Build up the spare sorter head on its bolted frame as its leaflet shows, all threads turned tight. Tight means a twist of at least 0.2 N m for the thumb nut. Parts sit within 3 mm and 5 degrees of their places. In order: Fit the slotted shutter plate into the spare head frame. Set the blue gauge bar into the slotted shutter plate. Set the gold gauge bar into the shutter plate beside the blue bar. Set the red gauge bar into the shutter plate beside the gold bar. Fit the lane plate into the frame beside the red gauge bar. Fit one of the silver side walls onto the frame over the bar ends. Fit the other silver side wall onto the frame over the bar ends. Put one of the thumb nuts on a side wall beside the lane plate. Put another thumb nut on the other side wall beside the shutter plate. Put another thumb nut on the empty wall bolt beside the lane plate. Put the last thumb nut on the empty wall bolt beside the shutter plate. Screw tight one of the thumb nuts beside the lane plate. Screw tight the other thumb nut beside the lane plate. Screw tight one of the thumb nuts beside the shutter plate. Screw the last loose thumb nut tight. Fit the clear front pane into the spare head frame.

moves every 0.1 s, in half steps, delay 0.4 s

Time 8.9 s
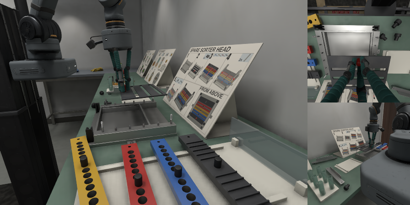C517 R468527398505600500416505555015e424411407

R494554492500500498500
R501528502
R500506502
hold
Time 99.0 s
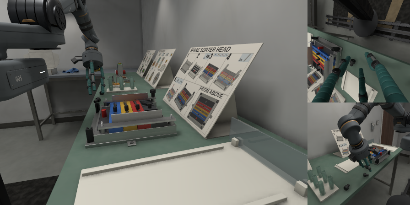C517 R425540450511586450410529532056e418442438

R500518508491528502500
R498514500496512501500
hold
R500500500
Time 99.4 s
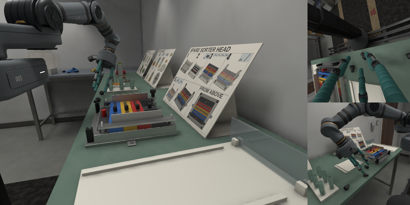C517 R426540458477581446435529571056e431455444

hold
R498502500500500498482
R495516497
R494530492
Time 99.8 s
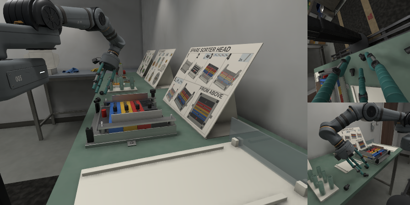C517 R426542458472579446441530575056e434461445

R494532490
R494528490
R494526490
R496522493
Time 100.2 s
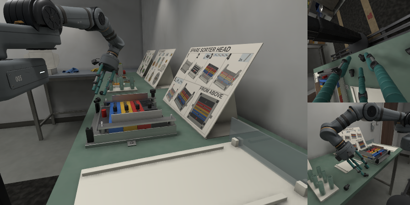C517 R425544458473580446442531575048e434461445

R499512496
hold
R500500500
R500500500500500500487
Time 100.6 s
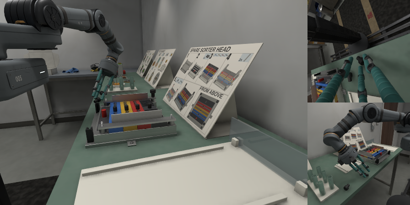C517 R424550455473580446442531575038e434463445

hold
hold
hold
hold
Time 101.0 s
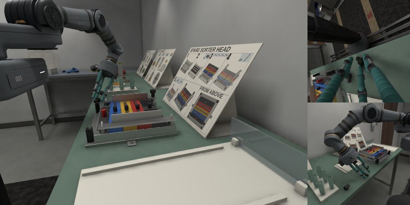C517 R423551455473580446442531575038e434463445

hold
R501472496502500500500
R505446487506498501500
R515436463516494502500
R523438438524492504500
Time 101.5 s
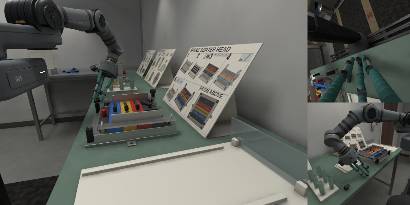C517 R423551455473580446442531575028e434463445

R530442421528490503500e533376389
R531448415530488503500e532390378
R532460411532488504500
R535470408532488504500
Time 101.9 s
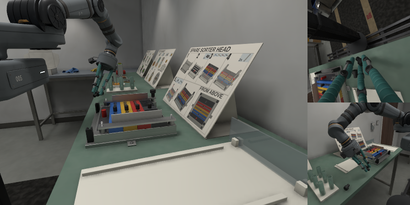C517 R425541450474584453439524576028e435449439

R538484404534486502500
R538494402535484500500
R536498402535484500500
R536500404535486498500
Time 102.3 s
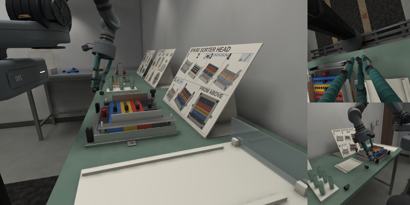C517 R432531431475593473433504574028e442424413

R538500402533486498500e517480364
R538500402534484496500e511486363
R537498406534486496500e507494370
R536498410532488495500e502502375
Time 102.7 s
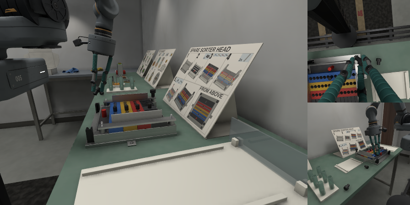C517 R440530410477597497425484564028e446410383

R534500413531486493500
R534500412531486491500
R535498408531488491500
R538498402533486492500
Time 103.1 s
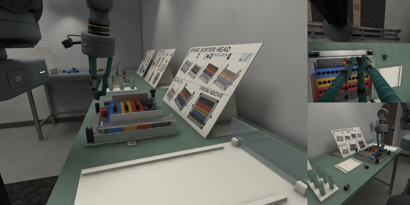C517 R448530389480596521418472550028e448407354

R537500400533486490500
R537500400534488488500
R531506415530490487500
R520520443521492491500
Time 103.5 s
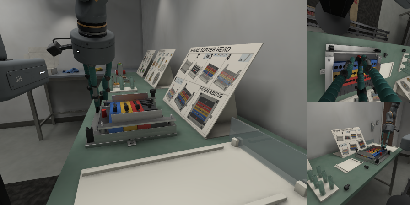C517 R455529370482589541412467535028e446409329

R511524472509494496500
R506514491
R500504498
hold
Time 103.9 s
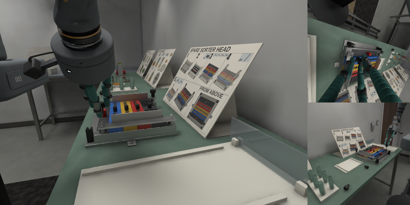C517 R462530351485578561407468519028e450417307

R498500500500500498500
hold
hold
R500500502
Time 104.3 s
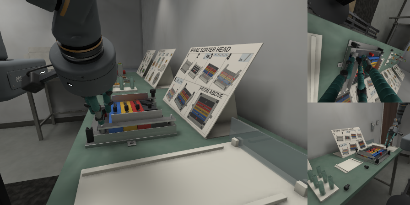C517 R463533349485577562407468517028e453421302

R499502506
R496504507502500500500
R497504505
R500504502
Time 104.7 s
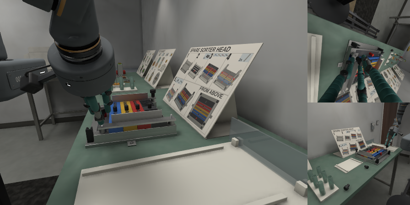C517 R463533349486577563406469517028e453421302

R500506500
R500506500
R500506500
R500506500
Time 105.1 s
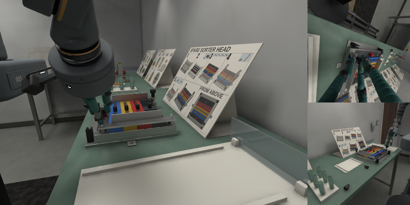C517 R462533350485576563407468516028e453422303

R500508500
R500510500
R500512500
R500510500
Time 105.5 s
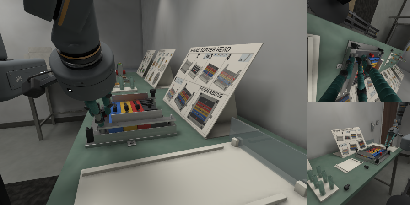C517 R462535350485576563407468516028e454423303

hold
R500502500
hold
hold
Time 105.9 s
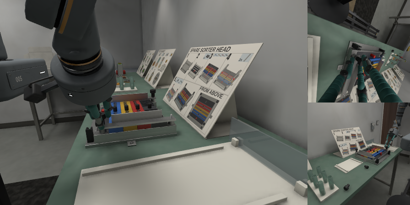C517 R462537350485576563407468516028e455424303

R500500500
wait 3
R500500500500500500510
R500500500500500500509
hold
hold
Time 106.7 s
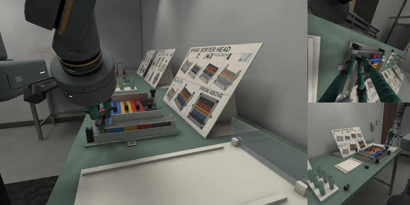C517 R462537350485576563407468516028e455425303

hold
hold
R493476494499494504519
R483456494496486507500
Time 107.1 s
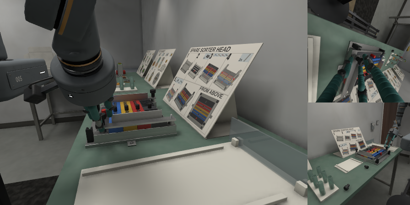C517 R462537350485576563407468516037e455425303

R453470517490468514500
R422496549486450523500
R415508570477440527500
R421512578467434525500
R437512581459432517500
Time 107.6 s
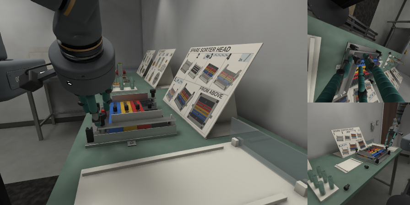C517 R459531349478577561407465510045e454421303

R450512587453432507500
R461512591450434492500
R464512590451436480500
R466510588457440467500
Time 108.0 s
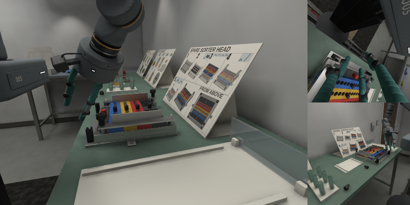C517 R444533362446578533416449481056e463420328

R468512589463442456500
R472512590474442446500e371534641
R474512590484444440500e357538613
R474510590497448435500
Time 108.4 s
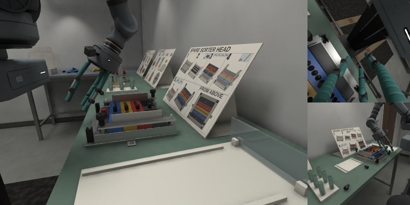C517 R434535382451581467429441461056e460425373

R478510591512448435500
R489508596525448438500
R505508598537450441500
R520508602548452448500
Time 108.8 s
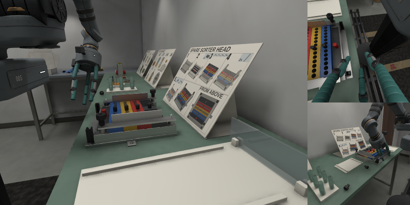C517 R430537400498582442429458443056e433432405

R529508600551454459500
R531514576542466473500
R528520546527478484500
R518516519512488493500
